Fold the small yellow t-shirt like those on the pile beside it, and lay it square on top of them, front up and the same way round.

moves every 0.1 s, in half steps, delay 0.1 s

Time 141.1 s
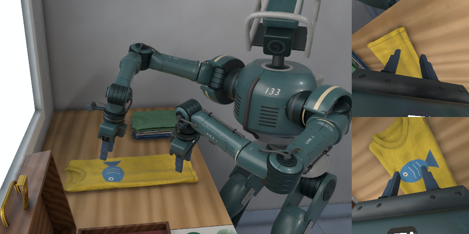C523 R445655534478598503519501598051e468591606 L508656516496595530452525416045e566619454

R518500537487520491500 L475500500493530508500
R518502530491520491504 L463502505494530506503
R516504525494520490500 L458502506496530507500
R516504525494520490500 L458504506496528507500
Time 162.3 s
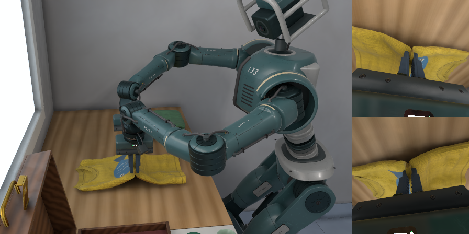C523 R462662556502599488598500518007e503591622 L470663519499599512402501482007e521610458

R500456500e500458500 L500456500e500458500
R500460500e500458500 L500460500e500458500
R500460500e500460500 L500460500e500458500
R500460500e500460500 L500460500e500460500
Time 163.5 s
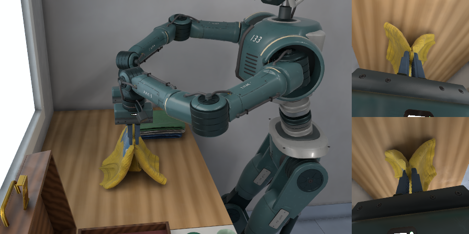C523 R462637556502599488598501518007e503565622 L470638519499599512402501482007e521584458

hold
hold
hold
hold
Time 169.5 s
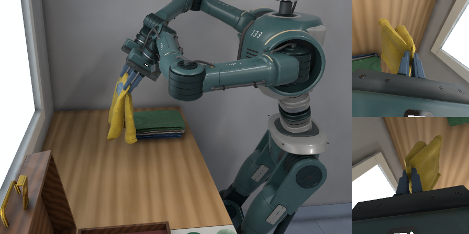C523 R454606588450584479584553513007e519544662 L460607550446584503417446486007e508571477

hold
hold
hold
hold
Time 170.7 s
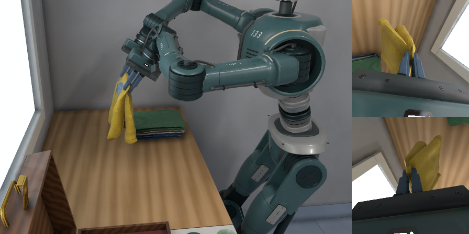C523 R454606588450584479584553513007e519544662 L460607550446584503417446486007e508571477

R491500491500498500500 L493500492 B497499497
R488498484 L490500485500498500500 B495499494
R484498480500496500500 L488500480500496500500 B493498491
R480500473500494500500 L485500473500494500500 B491498489
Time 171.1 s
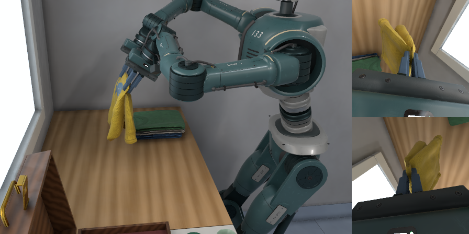C523 R453606587450584479584553513007e520544661 L460607550446584504416447487007e508571477

R475500470499494502500 L482500470500494500500 B489497487
R471500466499494502500 L479498468500494500500 B487497485
R467498459499494502500e477502458 L476498464499494502500 B486497483
R467500457500494500500 L474498461499494502500 B485497482
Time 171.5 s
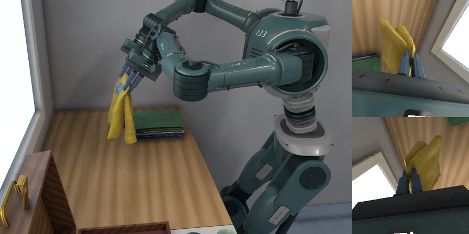C523 R453606587450584479584553514007e524546659 L460607550446584504416447486007e511572478

R465500456502492501500 L471500457500492500500 B485497481
R463500455500492500500 L471500457500492500500 B484496481
R463498455499492502500 L473500458500492500500 B484496481
R463498455499492502500 L473498458499492502500e511494476 B484496481
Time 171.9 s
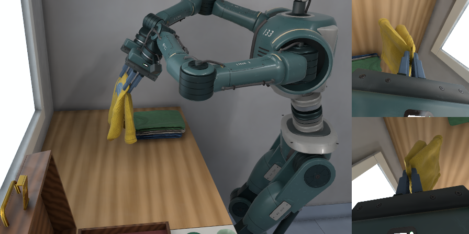C523 R453606587451585479584552514007e531548653 L460607550446584503416447487007e516572480

R463500455499492502500 L473498458499492502500e511494476 B484497481
R464500457500494500500 L473498458500492500500e510494478 B485497482
R467500459499494502500 L475502462500494500500 B486497483
R472500464499494502500 L477500467500494500500 B488497485
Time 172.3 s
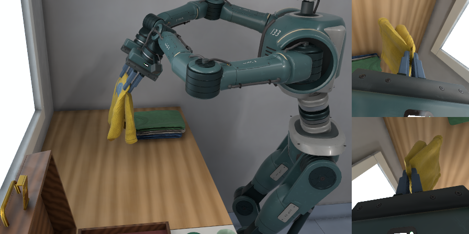C523 R453606587451584479584552514007e536551648 L460607550446584503416447487007e519571481

R475498470 L480498473500494500500 B489497487
R479500475500496500500 L484498475 B491498489
R484500480 L488500480499496502500 B493498491
R487500486501498503500 L492500486 B495499493
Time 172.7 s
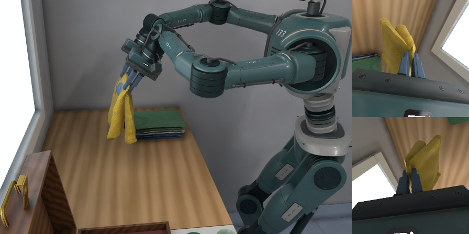C523 R454606587450584479584553513007e541554643 L460607550446584504416447487007e521571482

R491500491501498503500 L495502493
L497500496
hold
hold
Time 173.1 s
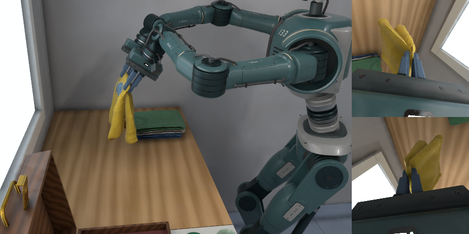C523 R454606587450584479584553514007e543555641 L460607550446584503417447487007e522571482

hold
hold
hold
R500500500
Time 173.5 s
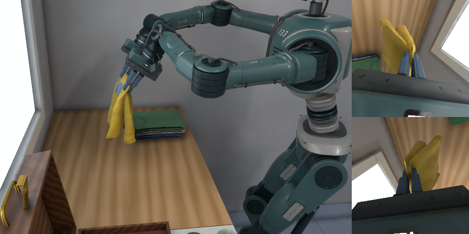C523 R453606587450584479584553514007e543555641 L460607550446584503417447487007e522571482

hold
hold
hold
hold
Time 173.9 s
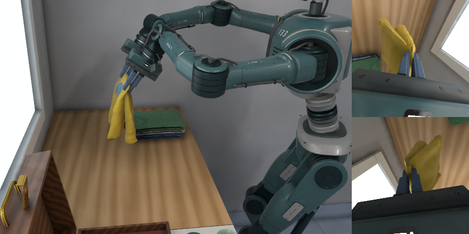C523 R453606587450584479584553514007e543555641 L460607550446584503417447487007e522571482

hold
Re497508501
Re495526504
R500500500e494540506
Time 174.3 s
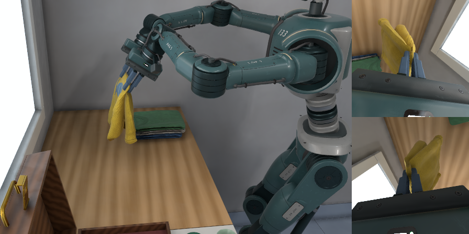C523 R453606587450584480584553514007e543556641 L460607550446584503417447487007e522571482

Re496548507
Re496548503
Re496550498
hold
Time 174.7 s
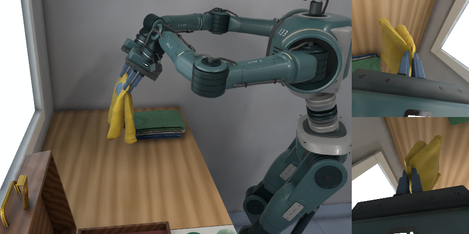C523 R454606587450584479584553513007e542565642 L460607550446584503417446487007e522571482

R498498499e500548488 Le498500499
Re500554484
Re502556480
Re503544479
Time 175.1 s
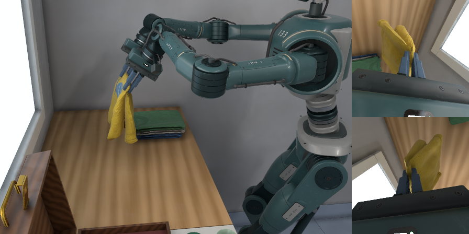C523 R454606587450584480584553513007e542575640 L460607550446584503416447487007e522571482

Re503546474
Re505542473
R500500500e503540465
Re505532471
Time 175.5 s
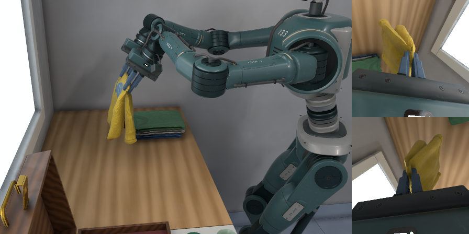C523 R453606587450584479584553513007e542584635 L460607550446584503416447487007e522571482

hold
hold
hold
hold
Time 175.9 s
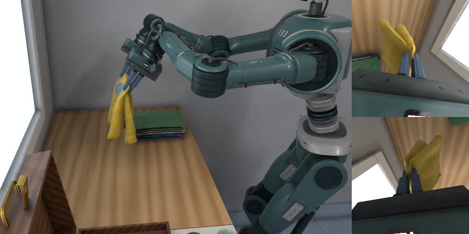C523 R454606587450584480584553514007e542588631 L460607550446584503417447487007e522571482

hold
R499500502
hold
hold
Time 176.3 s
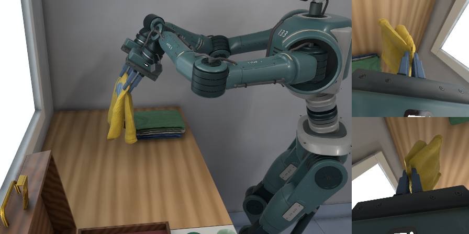C523 R454606587450584480584553513007e542588631 L460607550446584503417447487007e522571482

hold
hold
hold
hold
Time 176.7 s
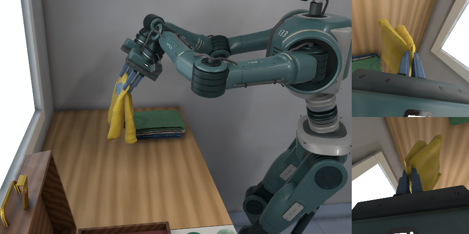C523 R453606587450584480584553513007e542588631 L460607550446584503417447487007e522571482

hold
hold
hold
hold
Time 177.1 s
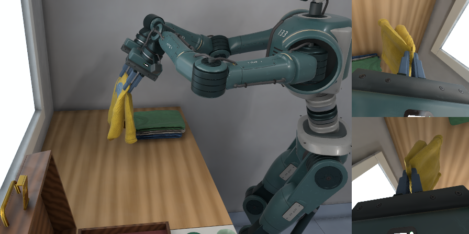C523 R453606587450584480584553513007e542588631 L460607550446584503417447487007e522571482

hold
hold
hold
hold
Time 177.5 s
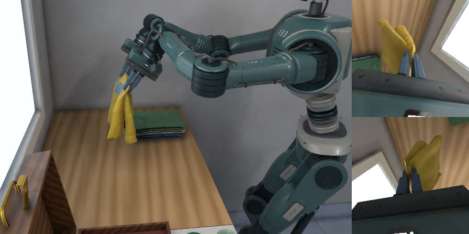C523 R453606587450584480584553513007e542588631 L460607550446584503417447487007e522571482

hold
hold
hold
hold
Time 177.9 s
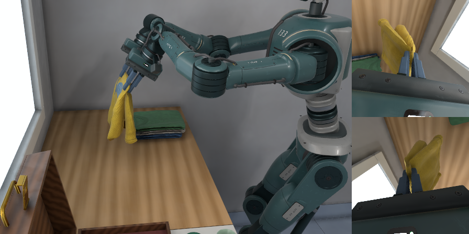C523 R453606587450584480584553513007e542588631 L460607550446584503417447487007e522571482

hold
hold
hold
hold
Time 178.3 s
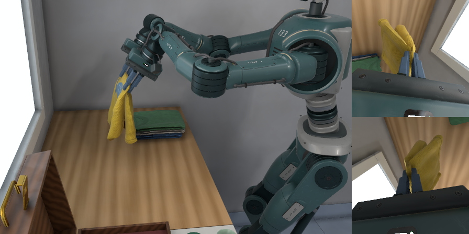C523 R453606587450584480584553513007e542588631 L460607550446584503417447487007e522571482

hold
hold
hold
hold
